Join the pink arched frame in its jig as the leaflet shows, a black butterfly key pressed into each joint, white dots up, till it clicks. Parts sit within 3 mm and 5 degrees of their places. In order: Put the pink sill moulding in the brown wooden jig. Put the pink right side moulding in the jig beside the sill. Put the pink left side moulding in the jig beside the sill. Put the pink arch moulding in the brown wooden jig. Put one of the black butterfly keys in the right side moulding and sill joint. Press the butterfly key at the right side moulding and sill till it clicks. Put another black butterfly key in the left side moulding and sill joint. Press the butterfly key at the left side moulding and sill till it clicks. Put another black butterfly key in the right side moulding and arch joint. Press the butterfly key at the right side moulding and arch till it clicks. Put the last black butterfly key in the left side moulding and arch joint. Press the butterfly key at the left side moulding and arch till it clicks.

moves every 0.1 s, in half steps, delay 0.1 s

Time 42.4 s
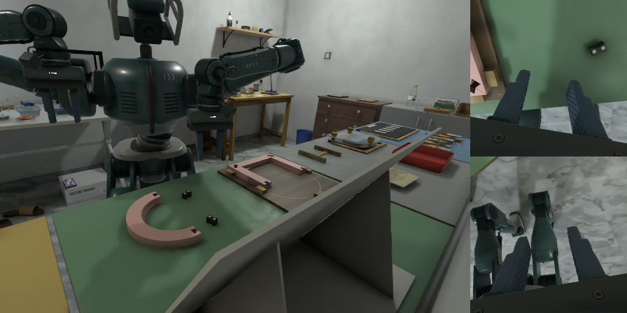C521 R395536403500600500407500464041e321495398 L485557405500600500407500464041e539488455

L494502490500500500511
L483502474500498500500
L469506451500492500500
L455508431500486500500
L442510415500482500500
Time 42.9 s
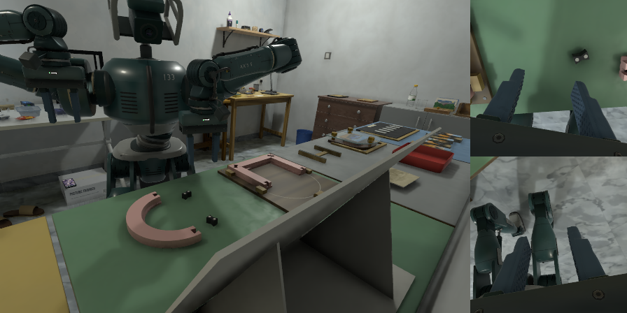C521 R395536403500600500407500465041e321495398 L478559395500600500409500458052e532489445

L438510405500478500500e420504422
L436510401498476500500e414510426
L434512401498476502500e413520432
L436512403498478502500
L442512411498478500500
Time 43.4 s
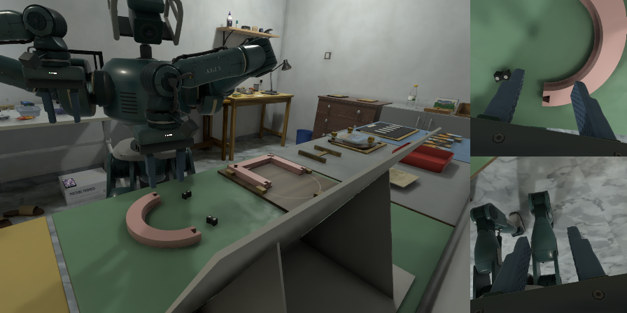C521 R394536403500600500407500465041e321495398 L461562369500600501420500440052e508493425

L454518427498484500500
L467524445498492500500
L479524466498496500500
L492518484
L500510494
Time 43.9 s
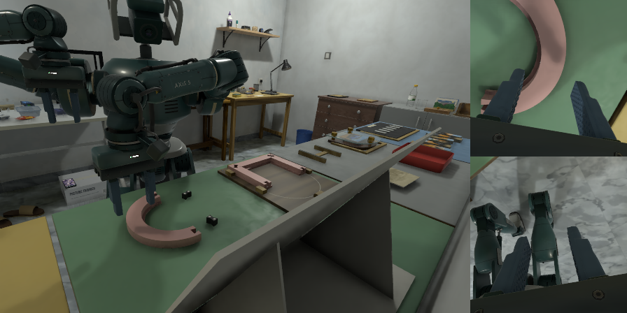C521 R394536403500600500407500465041e321495398 L453567356500600500426500433052e494501418

L500504498
hold
hold
L502514496
L504528494500498500490
L504536496
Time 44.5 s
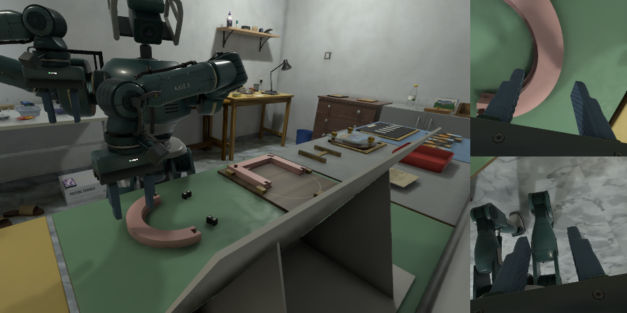C521 R394536403500600500407500465041e321495398 L453570355500600500426500433052e494504417

L502536498e498514496
L500528498e498510498
L500518500e498506498
hold
hold
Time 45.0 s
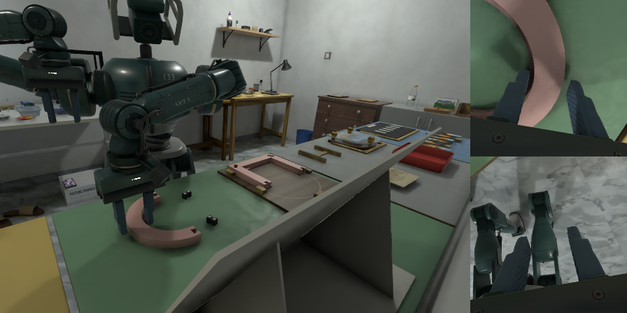C521 R394536403500600500407500465041e321495398 L453577355500600500426500433042e493506416

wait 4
L502500500
hold
hold
hold
L498500500500500500475
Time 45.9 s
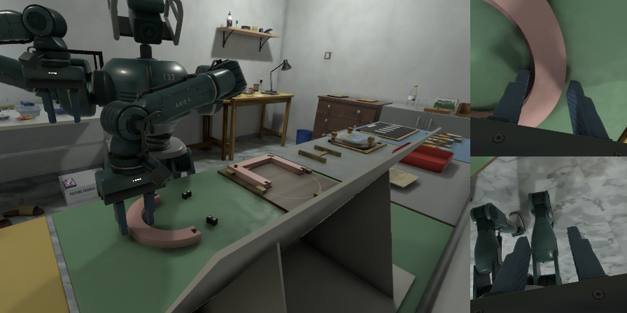C521 R394536403500600500407500465041e321495398 L454577355500600500426500433042e494506416

hold
hold
hold
hold
hold
L500488500
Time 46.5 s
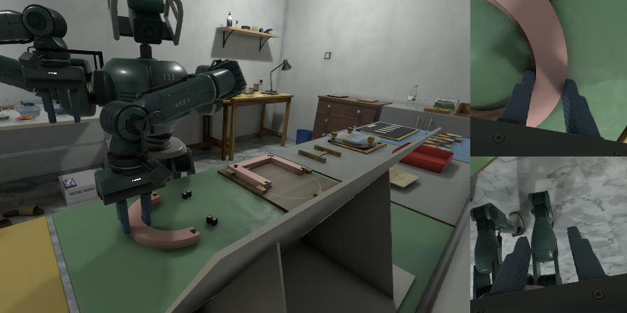C521 R394536403500600500407500465041e321495398 L453577355500600500426500433031e494506416

L502472500
L514448506
L530434513500498500500
L563446529500486500500e561454531
L591472540500472500500e585460542
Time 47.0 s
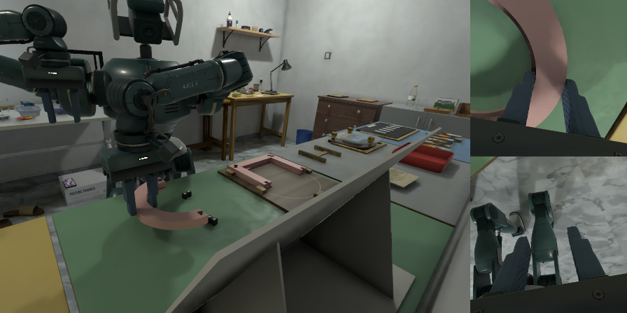C521 R394536403500600500407500465041e321495398 L461565358500600499429500430031e501498421

L607488546502458502500e593472550
L609496548502450502500e587478554
L609500550502446500500e581482558
L609500548500446498500e573486561
L609500548500446498500e567488565
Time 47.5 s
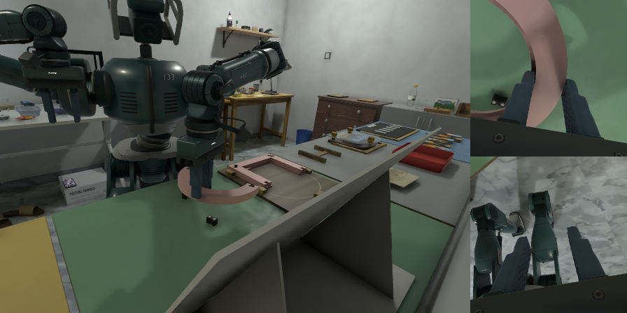C521 R394536403500600500407500465041e321495398 L490563371500600499468499405031e525492436

L607500548502446500500e561492567
L607500548502446500500e555496567
L607500548502446500500
L607498546500446500500e555520569
L609498546500448500500
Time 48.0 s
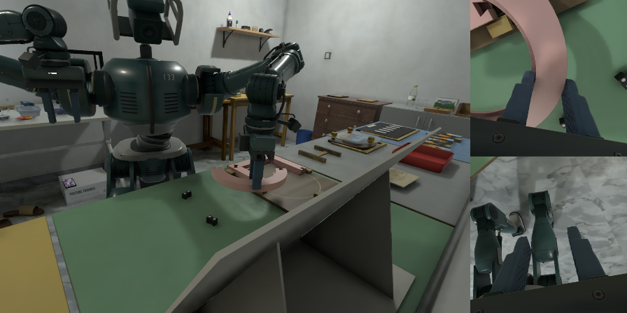C521 R394536403500600500407500465041e321495398 L520563384500600499520500402031e541493455

L609500548500448500500e543528567
L605498546500448500500e537532563
L603500544500452500500e529526557
L597504542502462500500e519514548
L577510534502476500500e515518536
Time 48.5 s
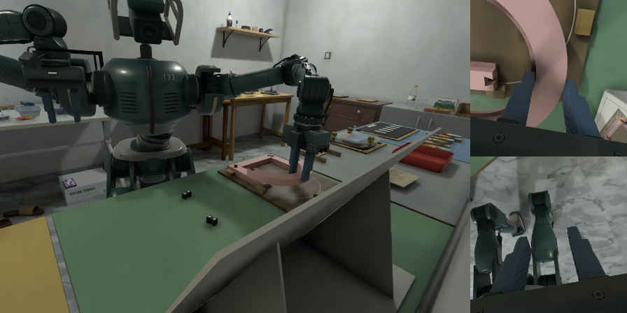C521 R395536403500600500407500465041e321495398 L549564397499600500561500421031e551500472

L557516525500488498500e515530526
L532520513500496498500e508522514
L514520506
L504510502500500500500
hold
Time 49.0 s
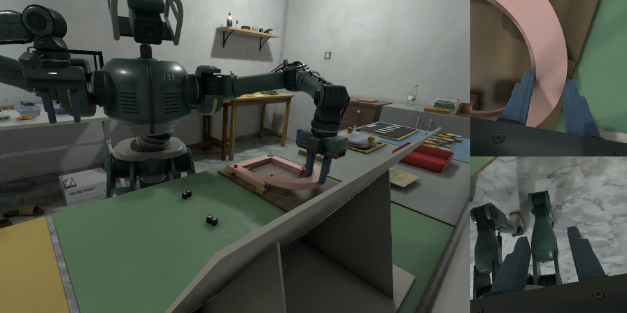C521 R394536403500600500407500465041e321495398 L557568401500600500565500424031e553504476

hold
hold
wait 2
L500502502502498500500
L500506504502496500500
L500510504
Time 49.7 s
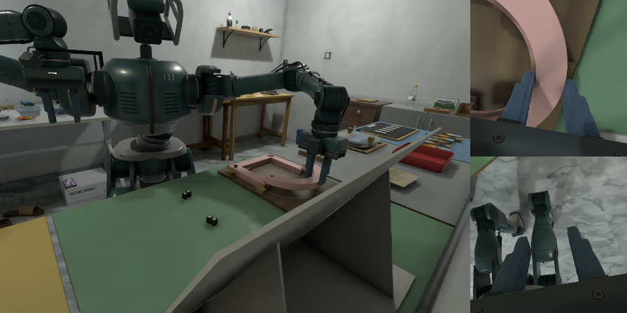C521 R394536403500600500407500465041e321495398 L557569402500600501566500425031e553504476

L500510502
L498510502
L498510504
L498510504
L498510502
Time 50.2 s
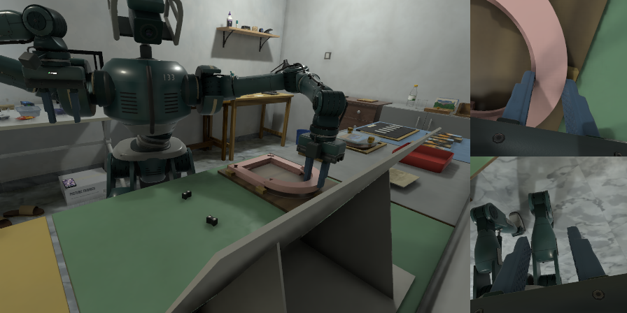C521 R394536403500600500407500464041e321495398 L557572402500600500567500425031e553506476

L498510500
L500510500
L500510500
L500512498
hold
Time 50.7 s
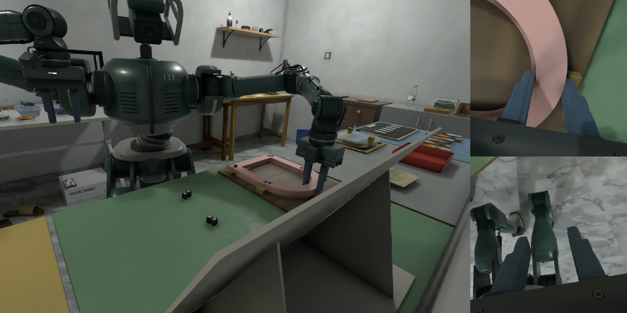C521 R394536403500600500407500465041e321495398 L557575402500600501566500425031e553507476

hold
hold
L500500500500500500510
hold
hold
hold
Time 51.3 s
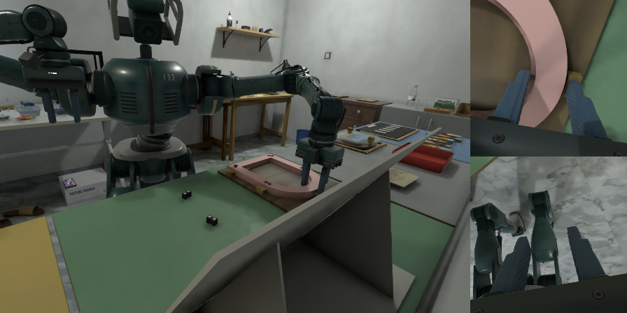C521 R394536403500600500407500465041e321495398 L557575402500600501566500425041e553507476

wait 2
L500488500
L498472498500500500503
L486454482500504500500
L469446463500512500500
L453462445500530500500
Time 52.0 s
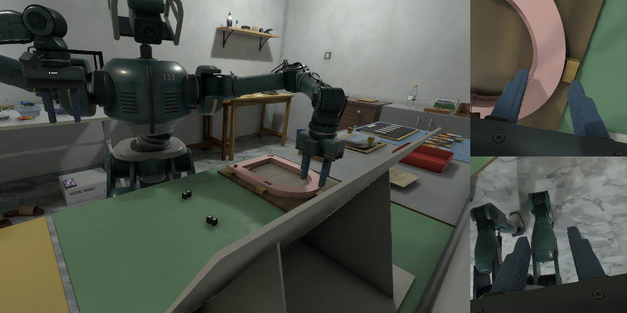C521 R394536403500600500407500465041e321495398 L554566398500600501563500423044e552504473

L443486433500546500500e475482433
L440498427500556500500e468486427
L440500427500558500500
L443502431500556500500
L443502431498556500500
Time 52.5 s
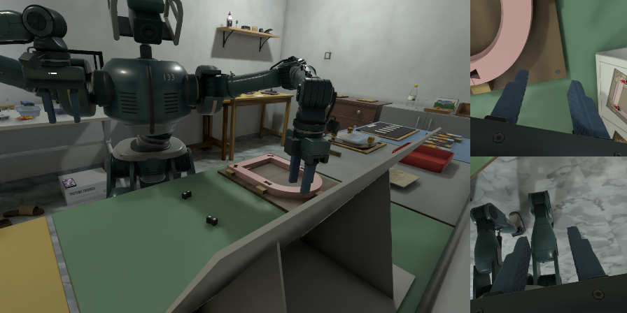C521 R394536403500600500407500465041e321495398 L538564379500600501518501402044e543501453

L441502429498556500500
L443502431500556500500
L445502433500554500500e445508435
L447504435498550500500e443508439
L453510443498538500500
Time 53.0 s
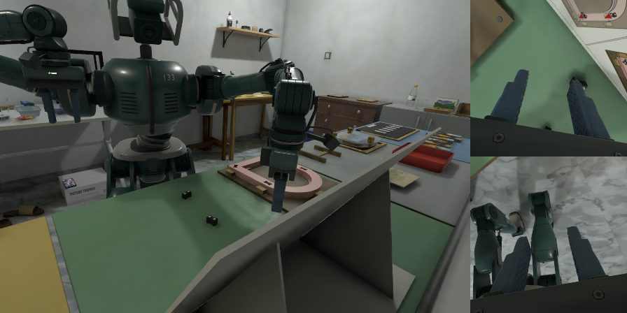C521 R394536403500600500407500465041e321495398 L522565360500600500467500406044e529504435

L461518453500526500500
L475522471
L490518486498504500500
L498510496
hold
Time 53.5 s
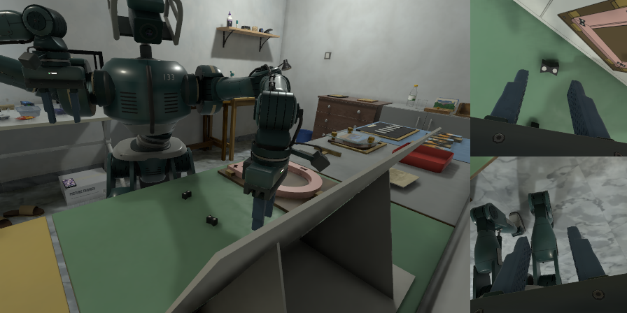C521 R395536403500600500407500464041e321495398 L516569353500600500455500411044e522508428

hold
hold
L502512498500498500500
L504526496500498500490
L502534496
L500534498
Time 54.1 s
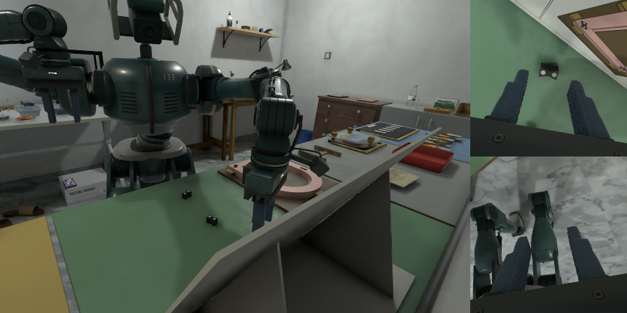C521 R394536403500600500407500465041e321495398 L517573352500600500456500410040e522511427

L498526500
L500516500
hold
hold
hold
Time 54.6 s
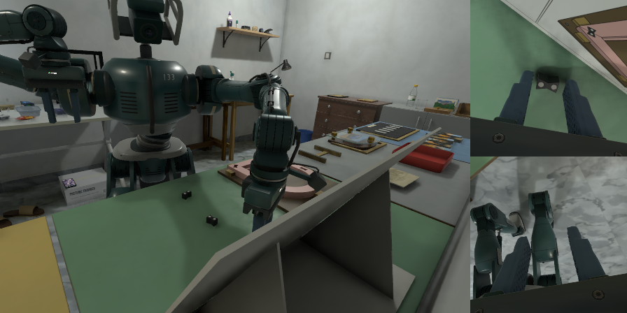C521 R394536403500600500407500465041e321495398 L517578352500600500456500410034e522513427

L500500500500498500476
hold
hold
hold
hold
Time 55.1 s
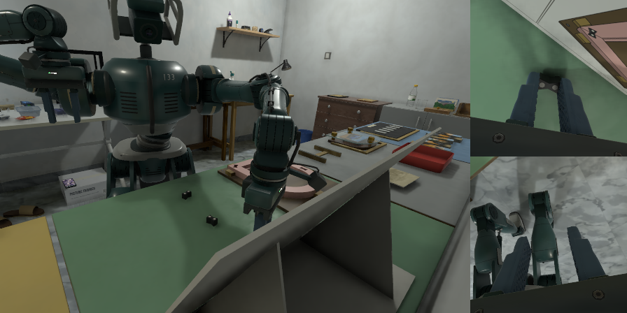C521 R394536403500600500407500465041e321495398 L517578352500600500457500410021e522513427

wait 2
L500486500
L498468504
L496446518e516464518
L495434538e531448531
L491450568502494500500e551452555
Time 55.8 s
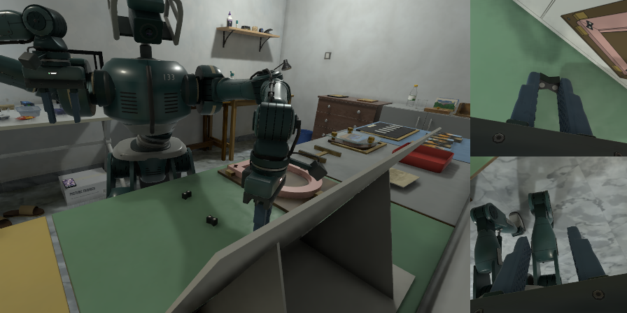C521 R394536403500600500407500465041e321495398 L516570355500600499457499410021e526506431

L488474594502488500500e566462573
L484490610502484500500e568470585
L482496618502482502500e562478587
L481500624502480502500e556486589
L483502624502480500500e548492589
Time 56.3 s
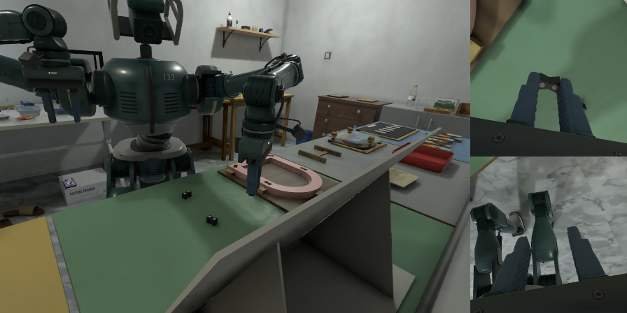C521 R394536403500600500407500465041e321495398 L512564383500600500469500405021e543498454

L483502622502480500500e540498585
L481500622502480500500e536504587
L482500620500480500500e530508587
L484502614502482500500e526514583
L486510596502486502500e519520572
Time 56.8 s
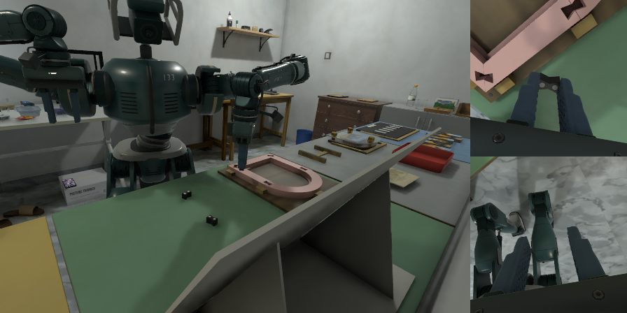C521 R394536403500600500407500465041e321495398 L507564416500600499487499401021e552500478

L488518574502492500500
L493522548502496500500
L496520524
L498514508
hold
